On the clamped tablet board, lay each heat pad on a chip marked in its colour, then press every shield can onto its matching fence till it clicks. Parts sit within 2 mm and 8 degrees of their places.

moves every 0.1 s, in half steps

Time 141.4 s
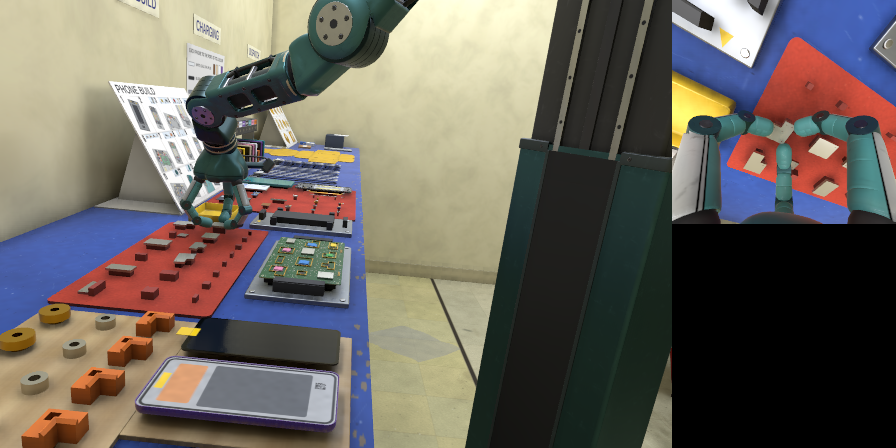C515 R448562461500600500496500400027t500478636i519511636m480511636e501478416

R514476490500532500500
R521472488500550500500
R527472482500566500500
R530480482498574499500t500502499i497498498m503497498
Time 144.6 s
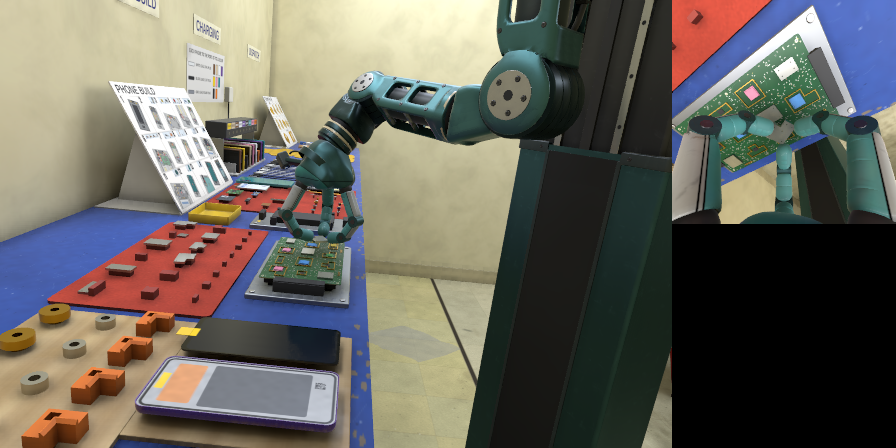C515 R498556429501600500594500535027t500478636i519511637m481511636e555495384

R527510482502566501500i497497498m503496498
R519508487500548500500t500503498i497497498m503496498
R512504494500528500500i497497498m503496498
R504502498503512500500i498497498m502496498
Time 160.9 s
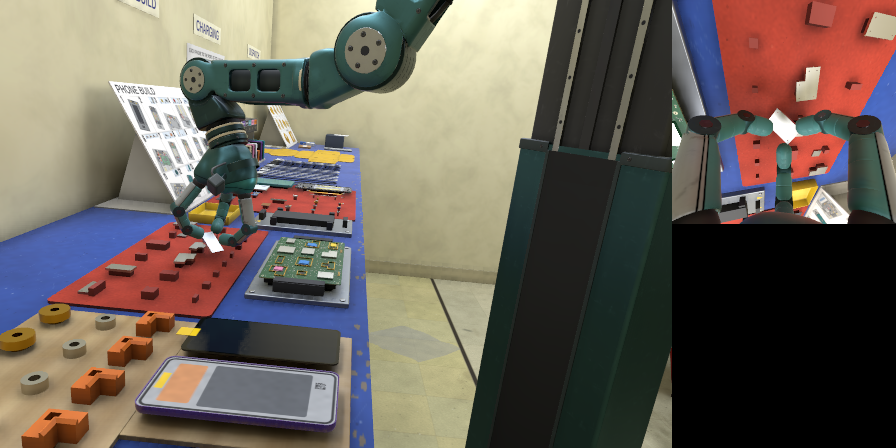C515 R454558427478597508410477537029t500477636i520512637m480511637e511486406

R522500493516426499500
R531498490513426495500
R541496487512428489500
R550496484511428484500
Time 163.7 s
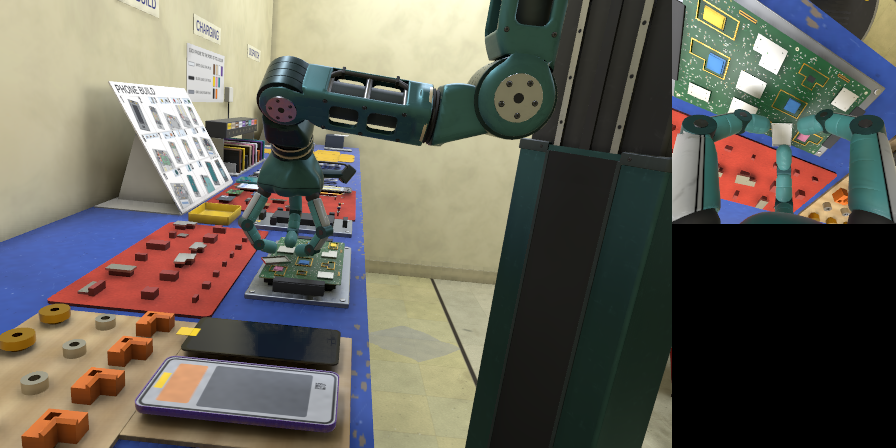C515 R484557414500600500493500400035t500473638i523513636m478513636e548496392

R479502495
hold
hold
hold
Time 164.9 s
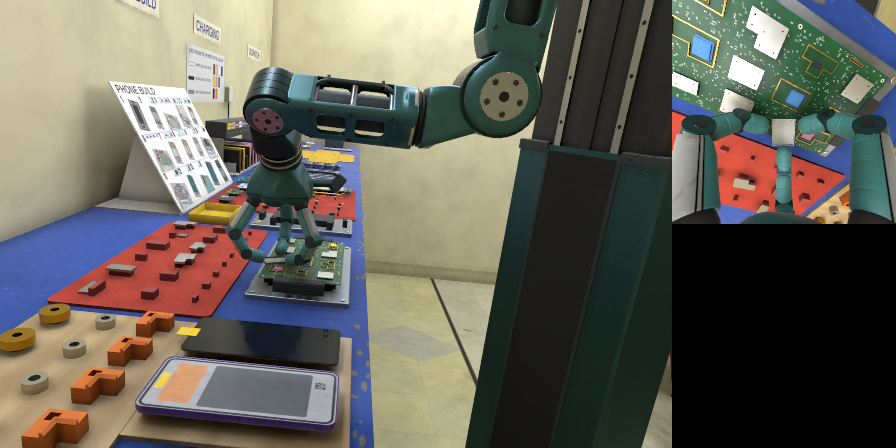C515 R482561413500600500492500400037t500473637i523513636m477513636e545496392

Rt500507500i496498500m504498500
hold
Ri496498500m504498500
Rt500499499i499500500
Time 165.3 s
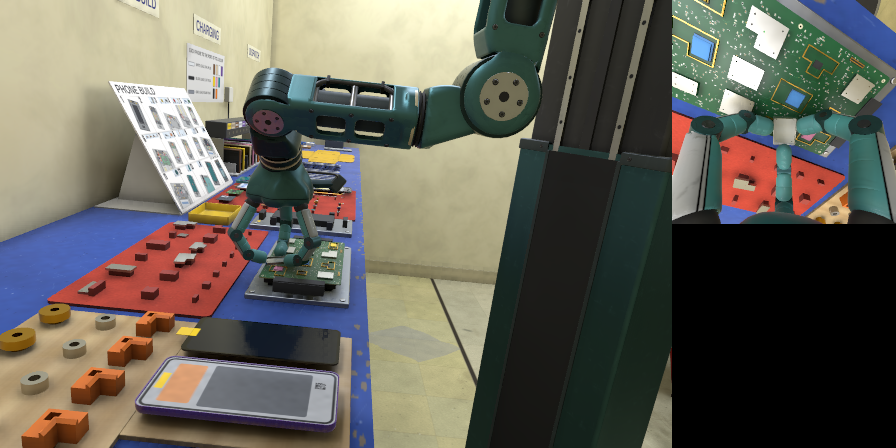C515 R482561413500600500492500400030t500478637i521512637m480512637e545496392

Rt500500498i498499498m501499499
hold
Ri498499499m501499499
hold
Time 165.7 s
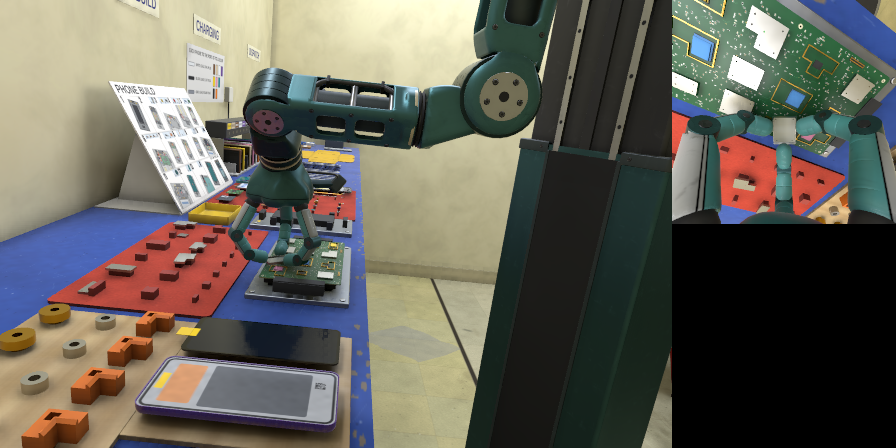C515 R482561413500600500492500400029t500477636i521512636m481511636e545496392

hold
R500492500
R497486498
R483482493500506500500
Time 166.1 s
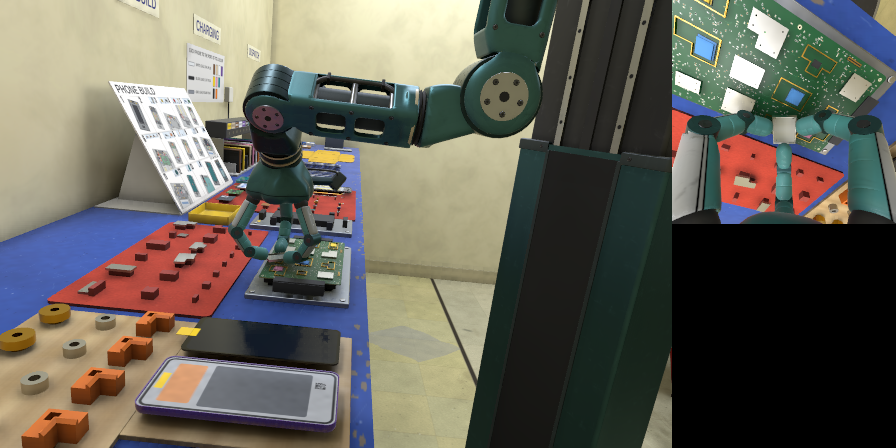C515 R481559413500600500491500400029t500477636i520512636m481511636e545496392

R466482486500512500500
R441484476500522500500
R421490467500530500500
R409494463500534500500
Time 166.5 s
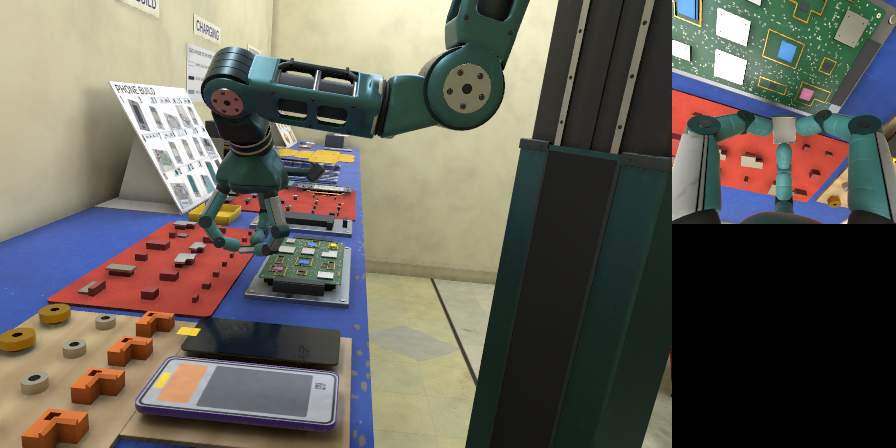C515 R470556408500600500476500403029t500477636i520512636m481511636e531494392

R410498464498534499500
R421504467498530499500
R432510472500526500500
R447516478499520502500
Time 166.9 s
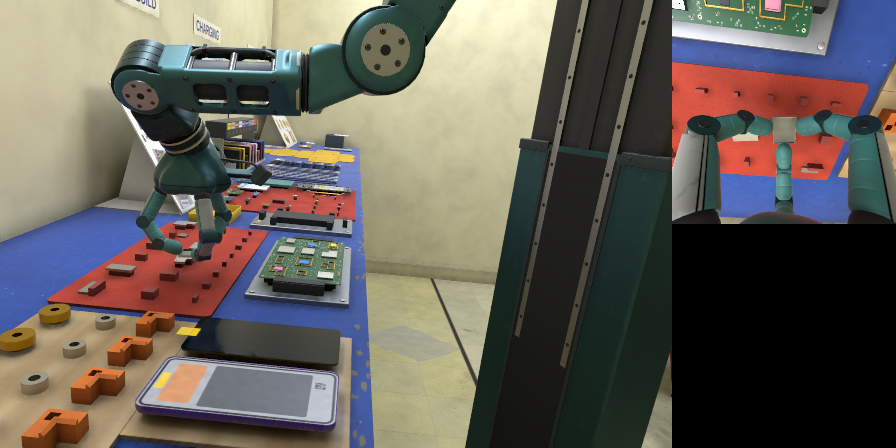C515 R452557401500600500454500411029t500477636i520512636m481511636e508485389

R461520482499514502500
R476516488500508500500
R487508494500504500500
R496504499
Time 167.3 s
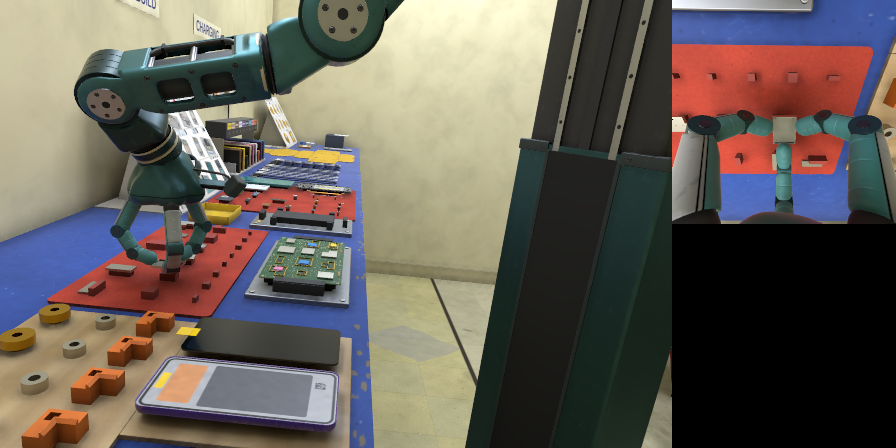C515 R446560398500600500448500415029t500477636i520512636m481511636e498479388

hold
R502500501
hold
R500502500
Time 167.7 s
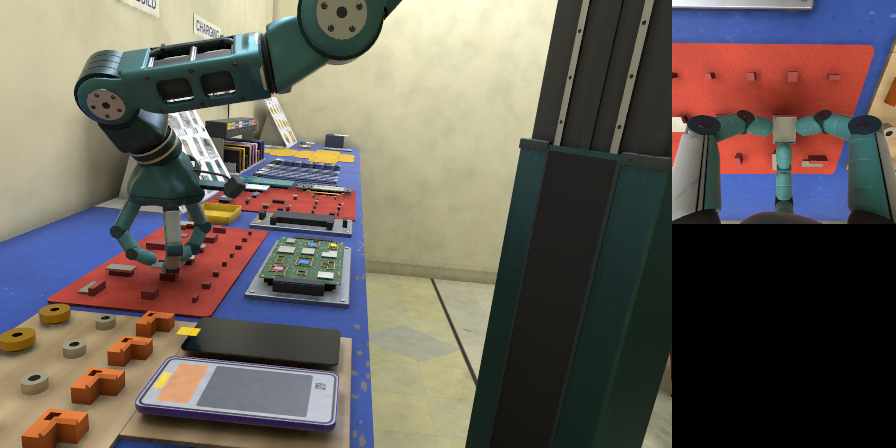C515 R446560398500600500448500415029t500477636i520512636m481511636e498479388

R500510500500502500500
R498516499
R500514500500502500500
Rt500501500i499499500
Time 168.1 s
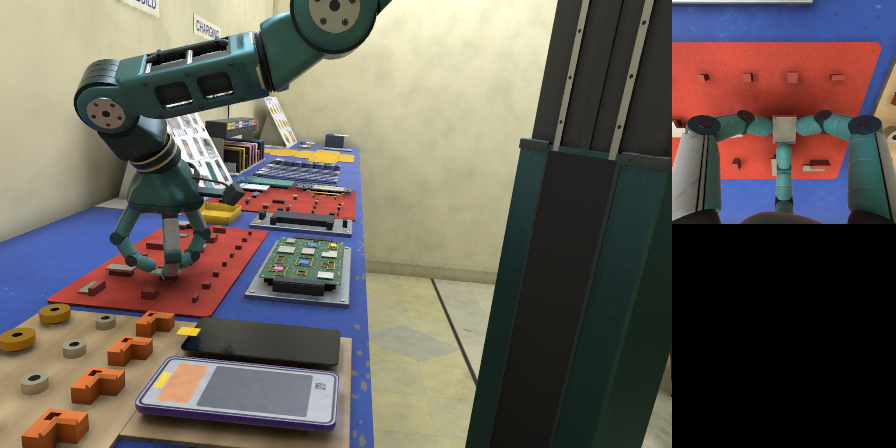C515 R445563398500600500447500415029t500477636i520512636m481511636e496477388

R500502500i499500500
Rt500499500i501500500m499500500
Rt500498500i501501500m499501500
Rt500497500i502501500m498501500
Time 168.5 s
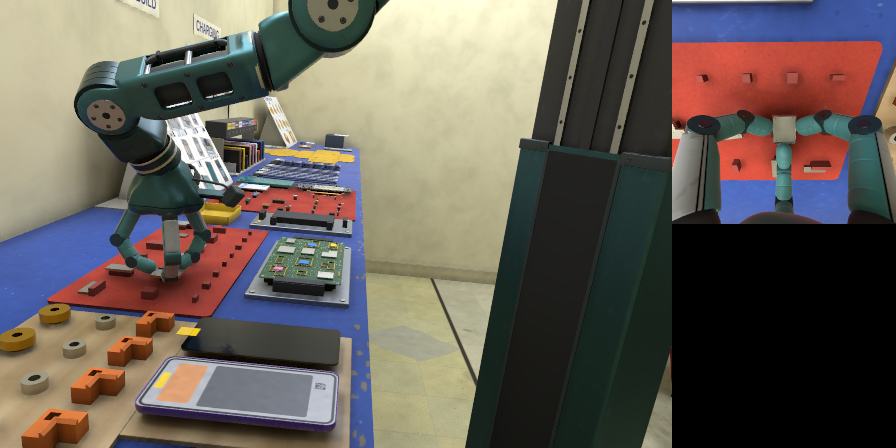C515 R445563398500600500446500416030t500476636i521512637m481511636e495477388

Rt500496500i503502500m495503500
hold
Rt500498500
hold
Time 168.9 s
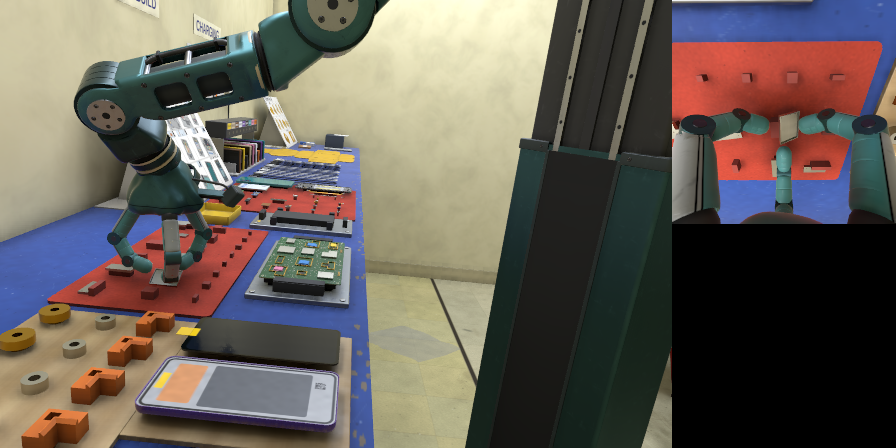C515 R445563398500600500446500416038t500473636i524514637m476514636e495477388

hold
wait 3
R501502496
R500502490
R500500490
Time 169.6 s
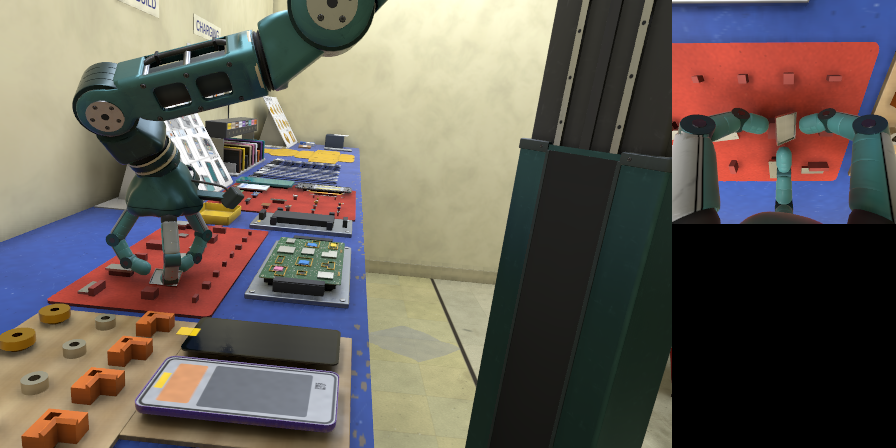C515 R445564397500600500446500416039t500471637i524514637m476514636e495477387

R500500490
R498498489
R499496487
R499496484
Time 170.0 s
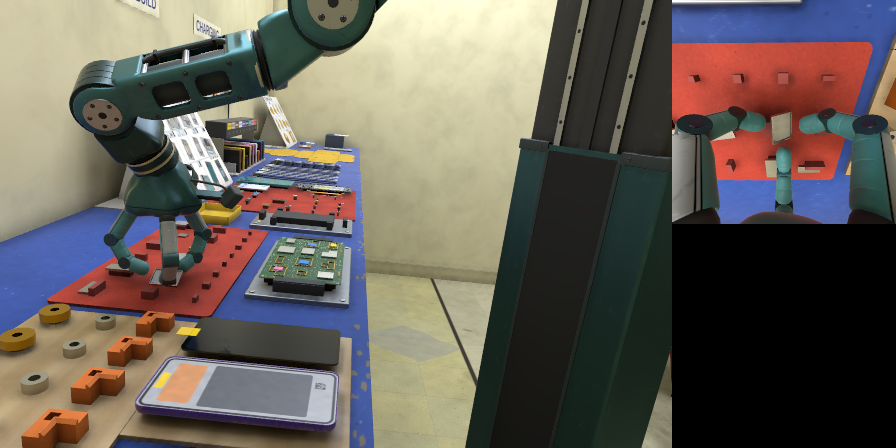C515 R445563395500600500446500416042t500468638i524514637m476514636e495477386

R499496484t500505498
R499496484t500507497
R500496483t500509496
R499494480t500511495
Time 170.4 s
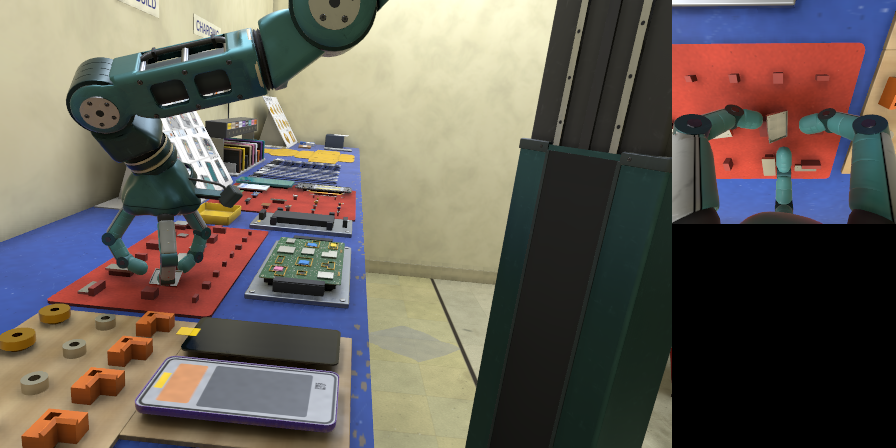C515 R445563393500600500446500416041t500469638i524514637m476514636e495477386

R498494479t500513494
R499496487t500501499
R501496491t500497501
R500496493
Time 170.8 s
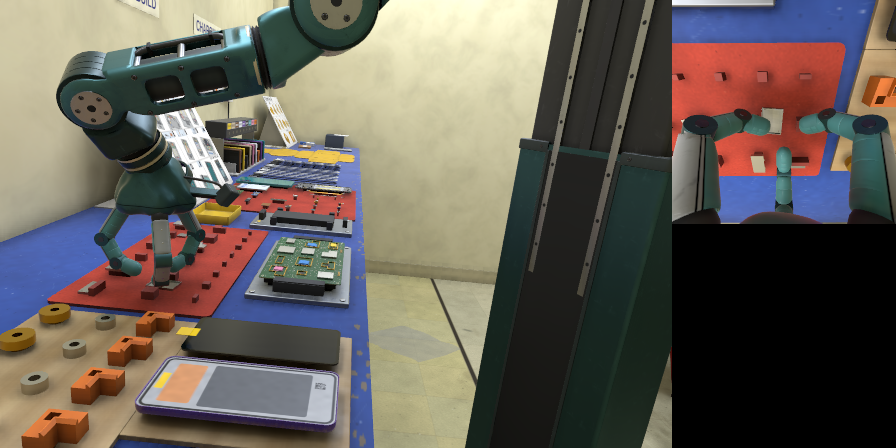C515 R445561390500600500447500416038t500474636i524514637m476514636e496477384

R500498493t500498501
R500500493
R499498492
R499494494
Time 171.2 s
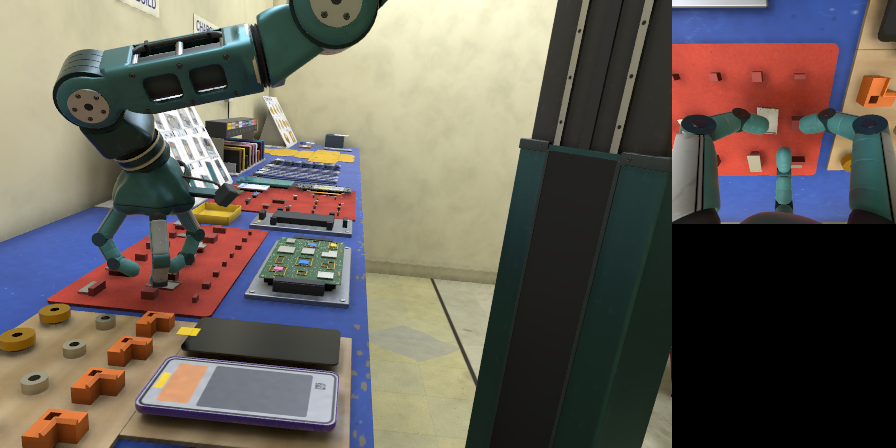C515 R445561389500600500446500416039t500473636i524514637m476514636e495477383

R500490497
hold
R502498501
hold
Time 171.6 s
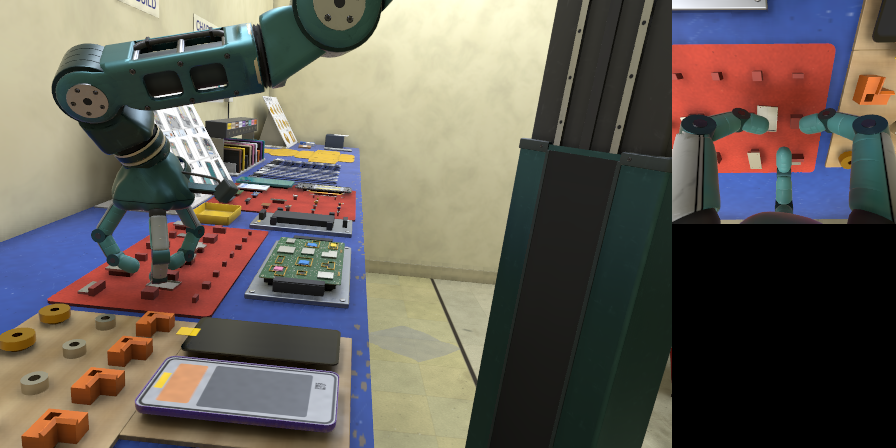C515 R445560389500600500446500416039t500473636i524514637m476514636e496477383

hold
R506502502501490496500t500497501i502501500m498501501
R514504505501478491500t500496501i504502500m497502501
R523508509503466485500t500496500
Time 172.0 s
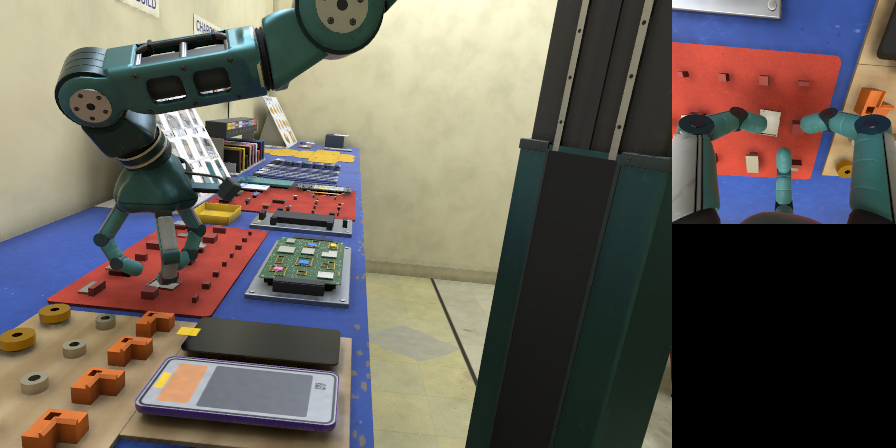C515 R447561389505600501456503410044t500470637i526515637m474515637e497478383

R526508511503460482500m498501500
R520506509502468487500
R513504506501480491500
R506502502
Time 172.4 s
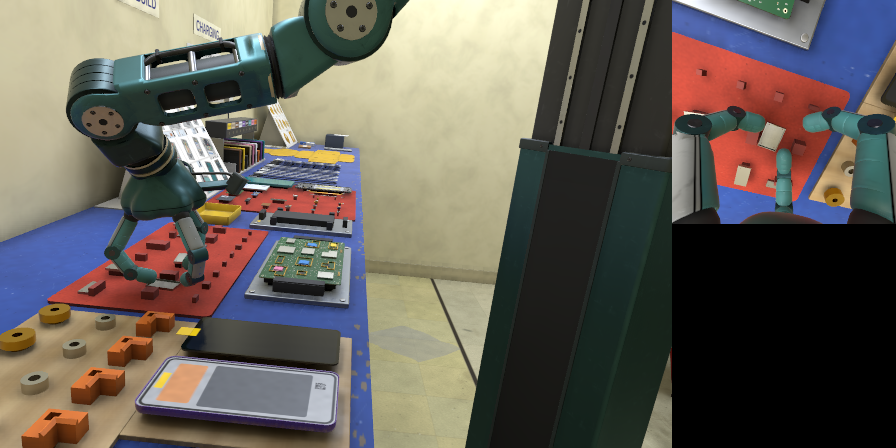C515 R452562391514599504476507403047t500468636i528516637m473516637e499479383

R500500500500498500500
R500500500
hold
hold
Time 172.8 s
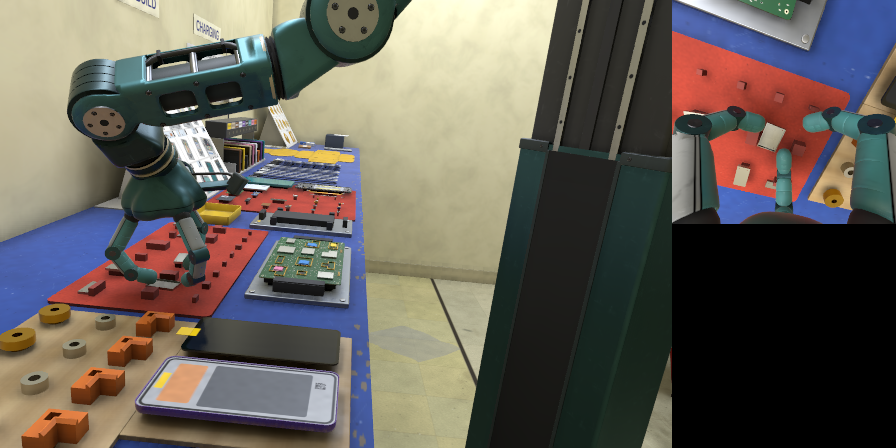C515 R452562391513599504477507403047t500468636i528516637m473516637e499480383

R498508499
R498516499
R498516499
R500510500
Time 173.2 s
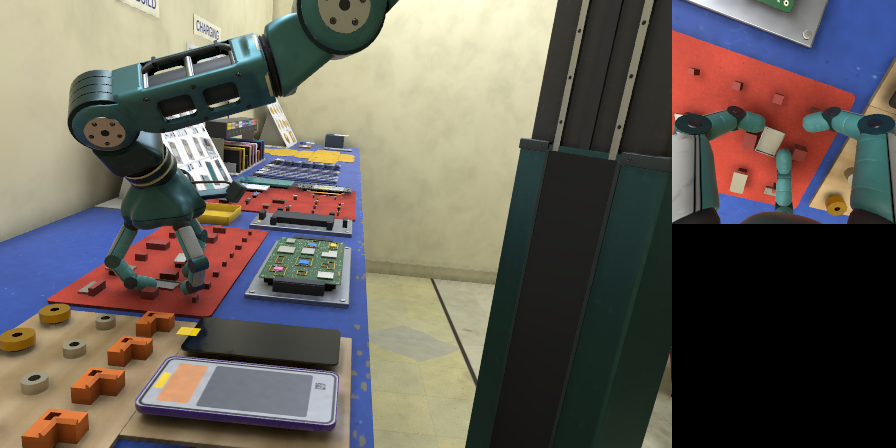C515 R451565391513599504476507403047t500468636i528516637m473516637e497478382

R500504500
R499502502
R499500504
R501500506
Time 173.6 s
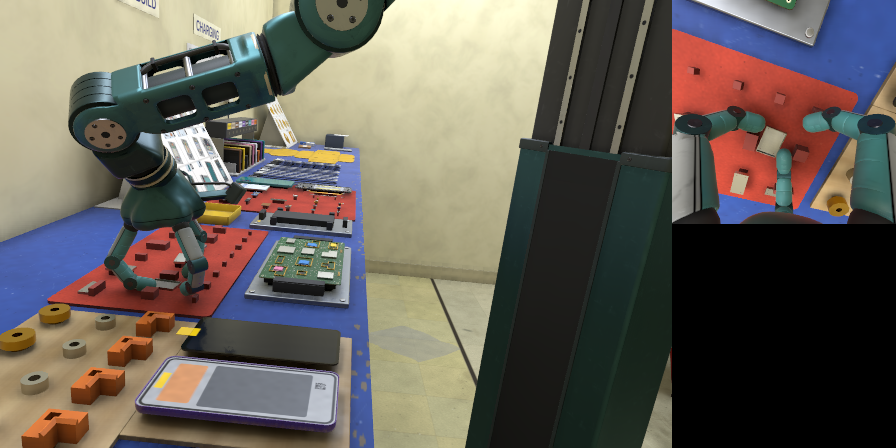C515 R451565392513599504476507403047t500468636i528516637m473516637e497477382

R501502506
R501500506
hold
hold
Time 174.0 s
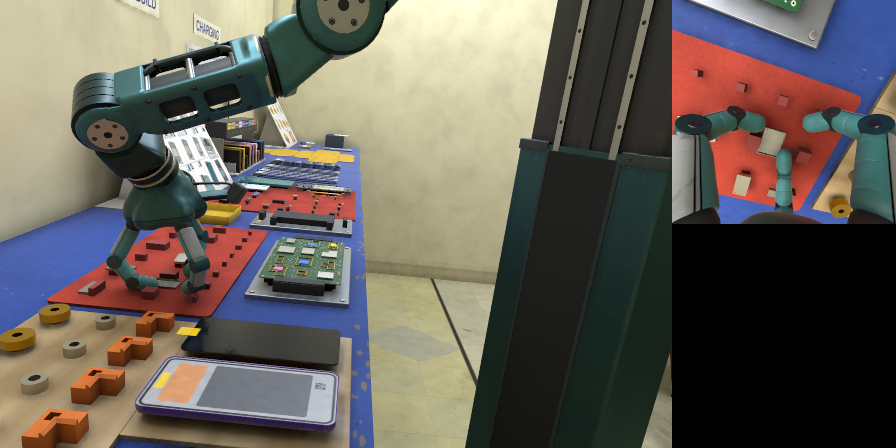C515 R451565392513599504477507403047t500468636i528516637m473516636e497478383

hold
R499500502
hold
R500500503
hold
R500498503
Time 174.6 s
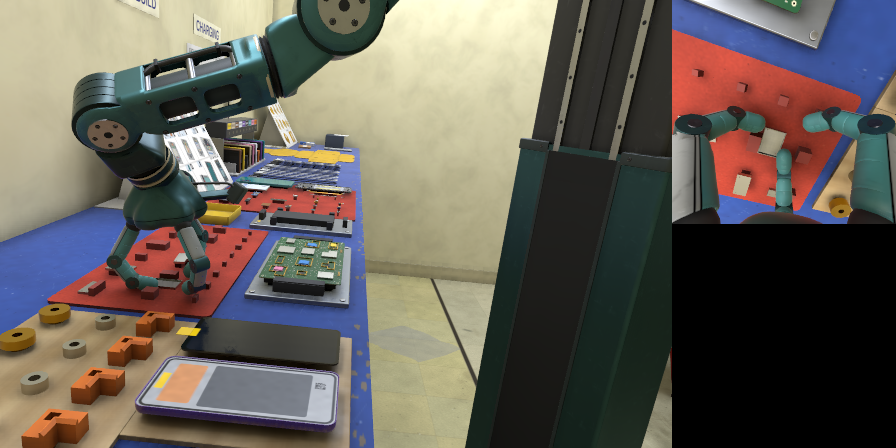C515 R451565392513599504477507403047t500468636i528516637m473516637e497478383

R500496503
R499494502
R499492504
R499492504
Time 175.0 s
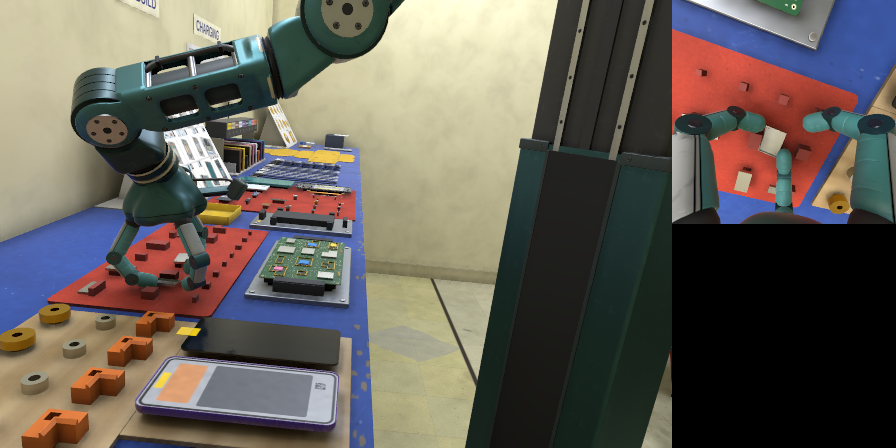C515 R451564392513599504477507403047t500468636i528516637m472516637e498479383

R501490506
R500490507
R500492507
R501492506
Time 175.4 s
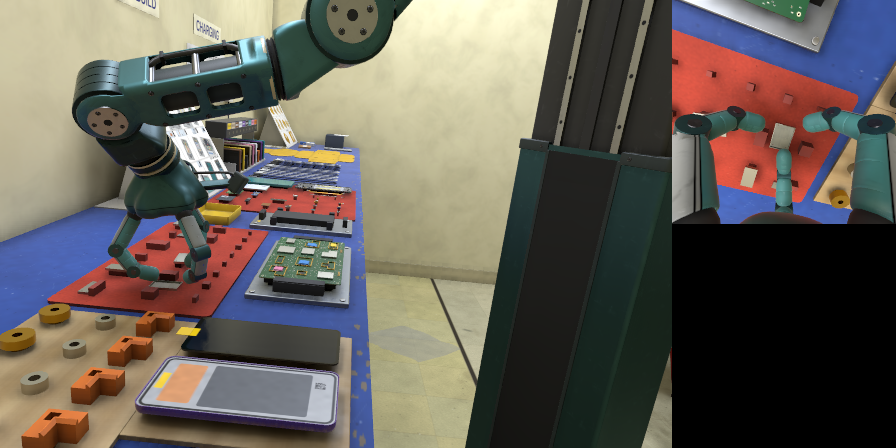C515 R451562394513599504477507403047t500468636i528516637m472516637e500480384

R501492506
R501492506
R500494507
R501496508
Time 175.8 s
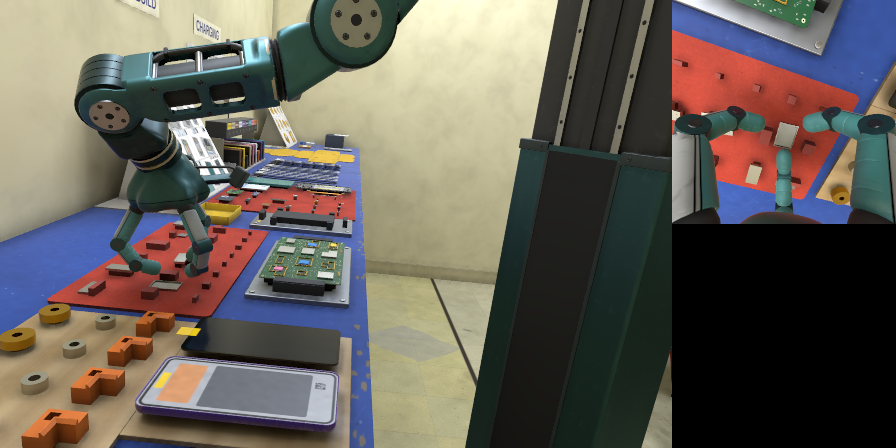C515 R451560395513599504476507403047t500468636i528516637m473516637e501481385

R500496510
R500496510
R500496510
R500498510
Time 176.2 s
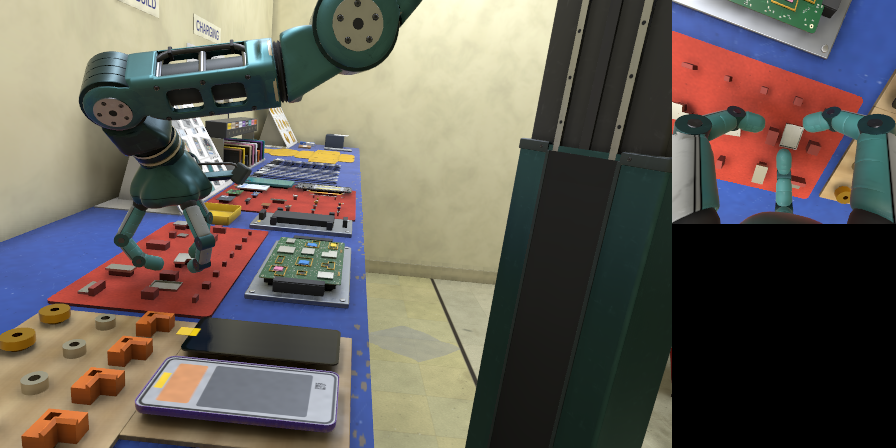C515 R452559398513599504476507403047t500468636i528516637m473516637e502482386

R499498512
R497500518
R497500525
R497500522
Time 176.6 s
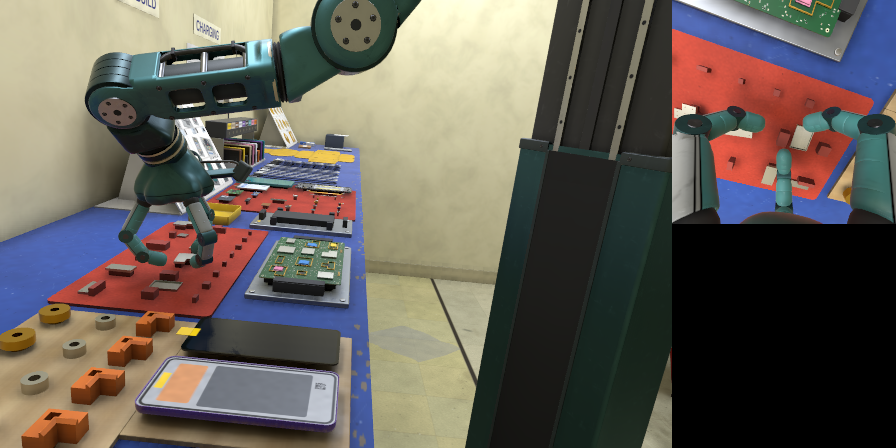C515 R451559402513599504476507403047t500468636i528516637m473516637e502482388

R498502513
hold
hold
R500496500
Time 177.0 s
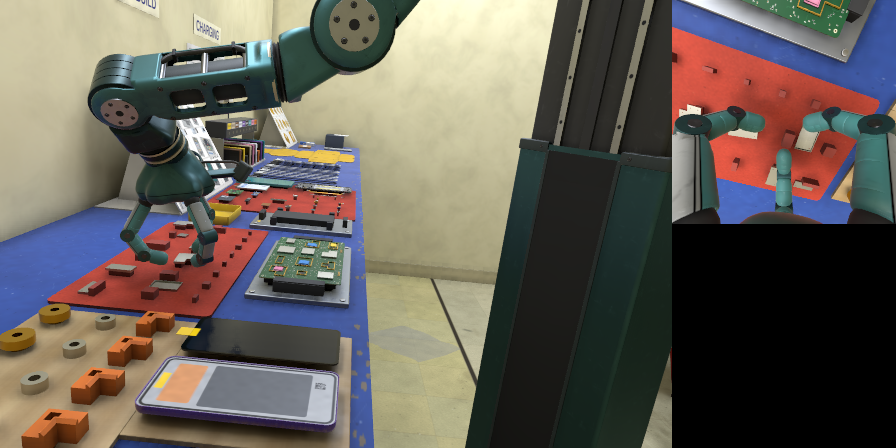C515 R451560403513599504476507403047t500468636i528516637m473516637e501481388

R500494500
R502492501
R502492501
R500496500
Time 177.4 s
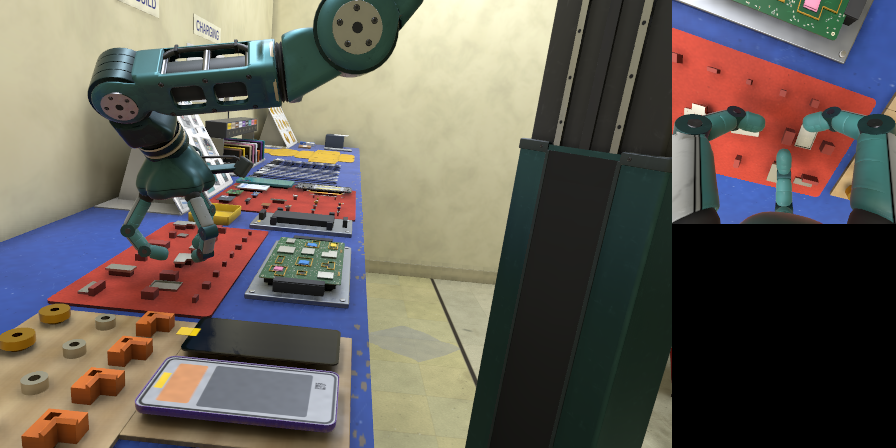C515 R451558403513599504476507403047t500468636i528516637m473516637e502482388

hold
hold
R499504484
R497510469
R494516452
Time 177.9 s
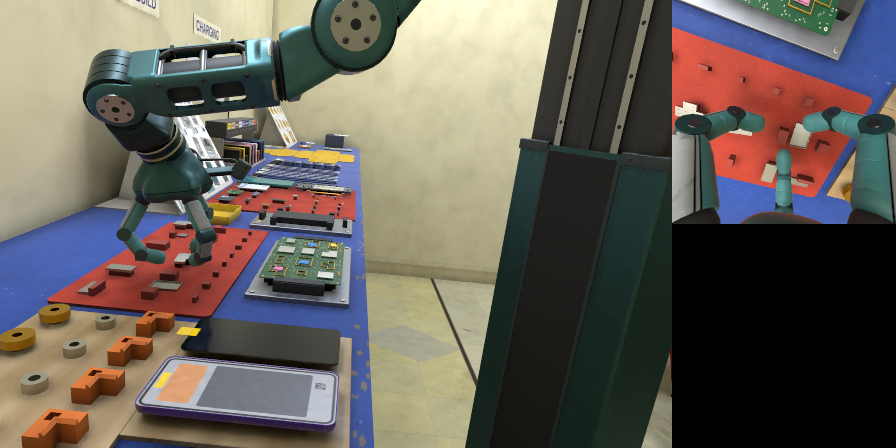C515 R451559400513599504476507403047t500468636i528516637m473516637e501481387

R491518443
R493514454
R497508473
hold
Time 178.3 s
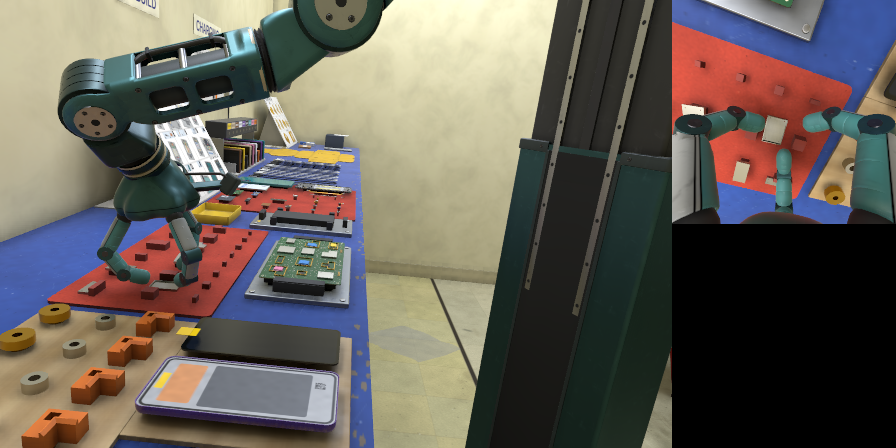C515 R449562390513599504476507403047t500468636i528516637m473516637e496477382

R501500498
hold
hold
R500508500
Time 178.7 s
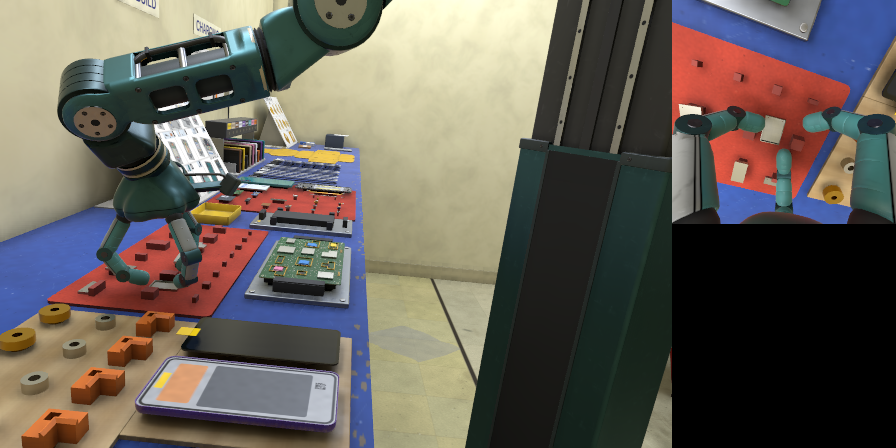C515 R450562390513599504476507403047t500468636i528516637m473516637e496477382

R499516502
R499514502
R500508500
R500504500
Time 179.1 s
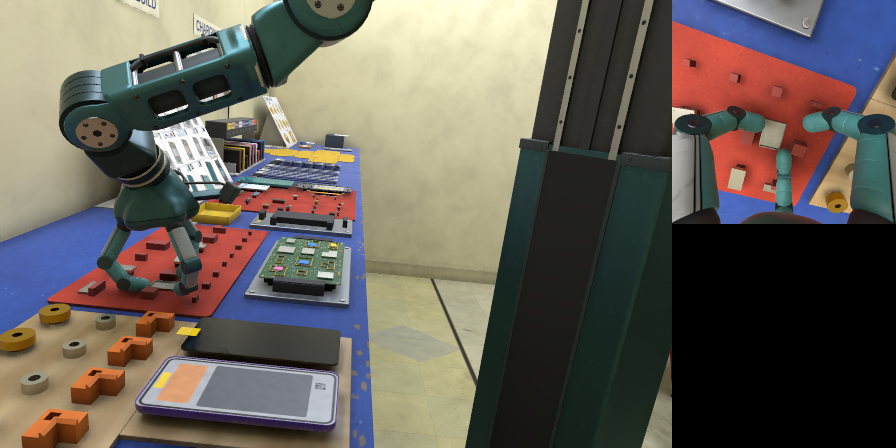C515 R450565390513599504476507403047t500468636i528516637m473516637e493475381

R500502500
R498502503
R498500506
R499500509
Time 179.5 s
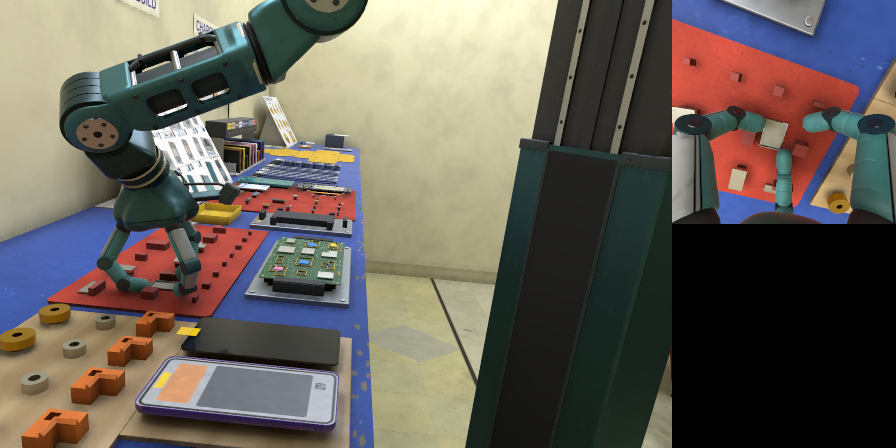C515 R449565391513599504476507403047t500468636i528516637m473516636e493474382

R499502509
hold
hold
R504500498
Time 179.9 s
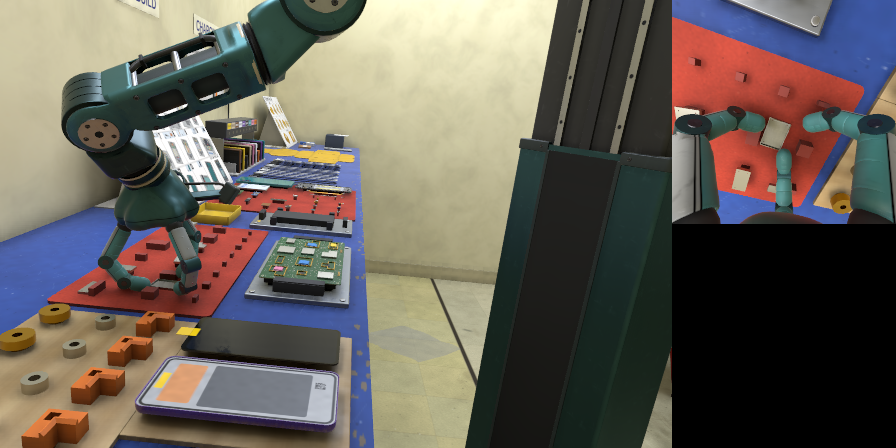C515 R449565392513599504477507403047t500468636i528516637m473516636e492474382

R508500496
R512500496
R514500498
R512500501
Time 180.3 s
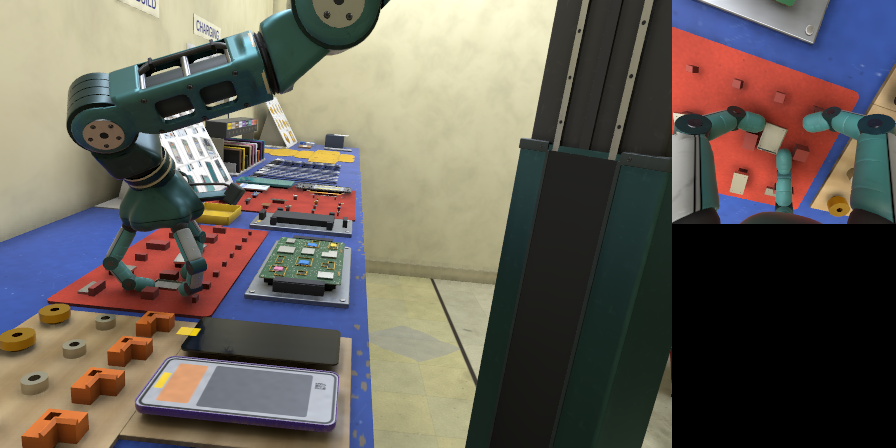C515 R451565391513599504476507403047t500468636i528516637m473516636e496477382

R507502505
R503502507
R501500506m499501501
R499500504
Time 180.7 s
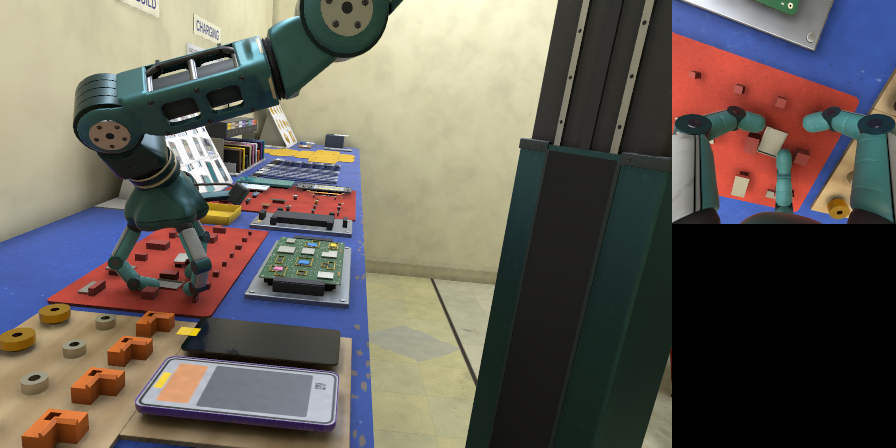C515 R452565392513599504477507403047t500468636i528516637m473516636e498479383

hold
hold
hold
R500500503
hold
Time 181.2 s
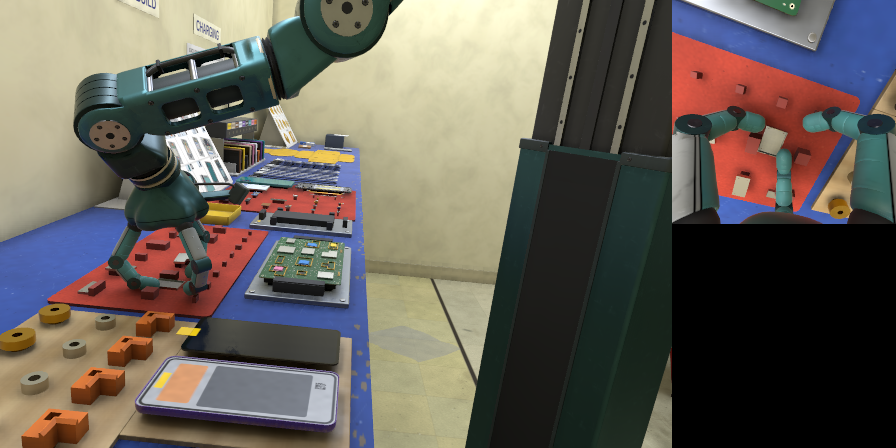C515 R452565392513599504477507403047t500468636i528516637m473516636e498479383

hold
R500496503
R500492503
R499490502
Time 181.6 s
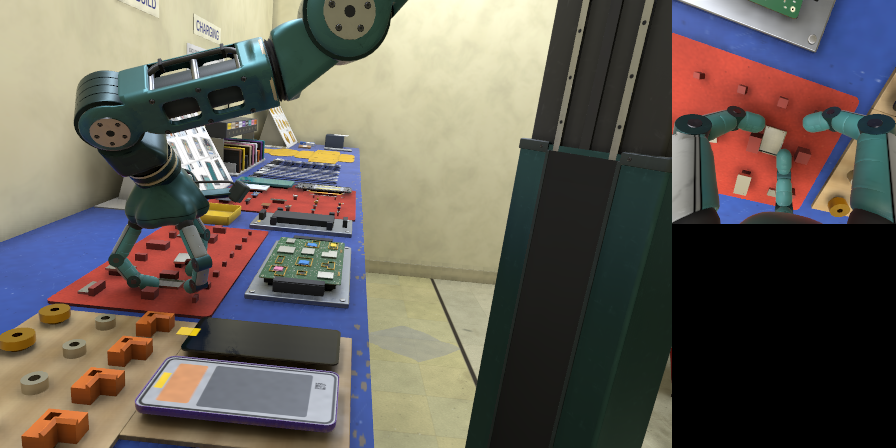C515 R452564392513599504477507403048t500468636i528516637m472516637e499479383

R499490504
R499490504
R499490504m501499499
R501490506
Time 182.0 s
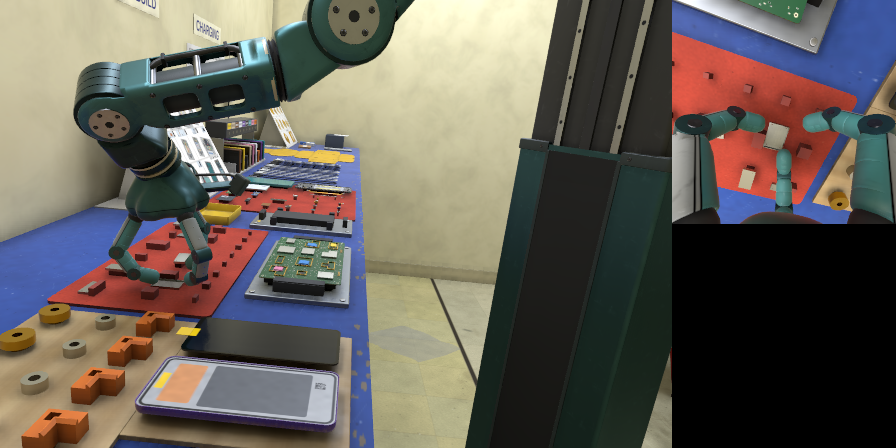C515 R452562393513599504476507403048t500468636i528516637m472516637e500480384

R501492506
R500496503
hold
hold
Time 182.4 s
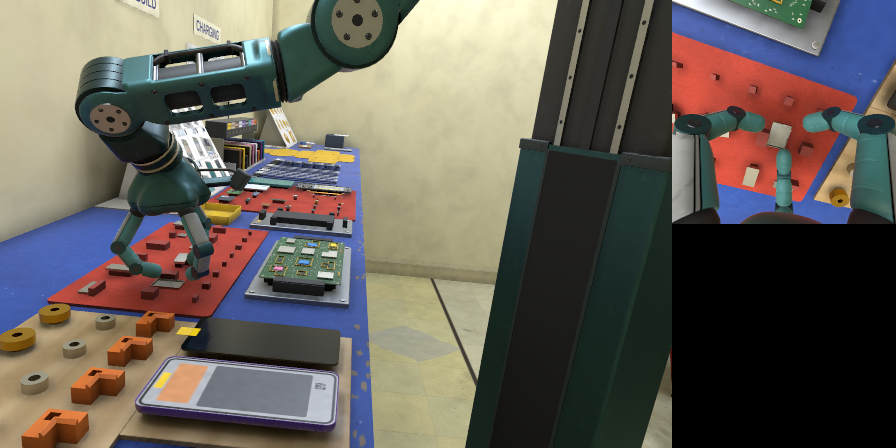C515 R452561394513599504476507403047t500468636i528516637m472516636e501481384

R497498500499508504500t500500501i499499500
R492498501499520509500t500501500i498499499m502499499
R489500502498530513500i498499500m502499500
R485500504497536518500i498499499
